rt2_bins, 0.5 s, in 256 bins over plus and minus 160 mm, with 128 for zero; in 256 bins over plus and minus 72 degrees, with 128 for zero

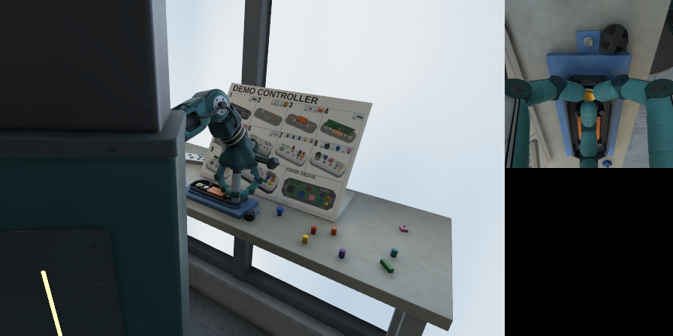R 238 -214 23, 1 0 -100, -33 94 0, 12, tips 0 -14 137, 12 7 137, -13 7 136. Base. Camera -400 -141 376, 91 -15 -38, -14 -99 6

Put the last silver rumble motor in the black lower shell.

0 128 128 128 128 128 128 222 128 125 128 132 131 129 125 130 129 128 128 128
